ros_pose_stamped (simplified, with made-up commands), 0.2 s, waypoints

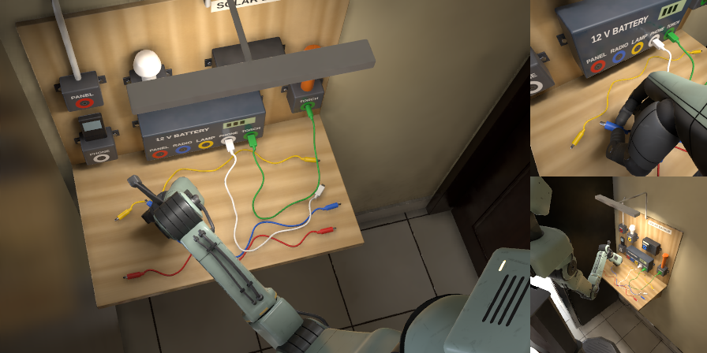R 675 46 998, 35 39 -85, 21 -92 -34, 0, tips 23 42 129, 25 66 131, 8 54 76, -14 52 67. Base. Camera 134 317 2405, 29 -32 -90, -64 -76 7
pose: {position: {x: 0.6751, y: 0.0462, z: 0.9975}, orientation: {x: -0.960, y: -0.070, z: -0.194, w: 0.191}}
gripper: {position: 0.0000}
thumb: {thumb_x: 0.0228, thumb_y: 0.0416, thumb_z: 0.1287}
index: {index_x: 0.0247, index_y: 0.0660, index_z: 0.1309}
middle: {middle_x: 0.0080, middle_y: 0.0545, middle_z: 0.0756}
ring: {ring_x: -0.0136, ring_y: 0.0519, ring_z: 0.0673}
base: {forward: 0.0000, left: 0.0000, turn_left: 0.000}

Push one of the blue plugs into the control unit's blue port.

pose: {position: {x: 0.6729, y: 0.0180, z: 1.0001}, orientation: {x: -0.955, y: 0.031, z: -0.195, w: 0.220}}
thumb: {thumb_x: 0.0228, thumb_y: 0.0471, thumb_z: 0.1262}
index: {index_x: 0.0257, index_y: 0.0600, index_z: 0.1274}
middle: {middle_x: 0.0080, middle_y: 0.0545, middle_z: 0.0755}
ring: {ring_x: -0.0136, ring_y: 0.0520, ring_z: 0.0673}
base: {forward: 0.0000, left: 0.0000, turn_left: 0.001}
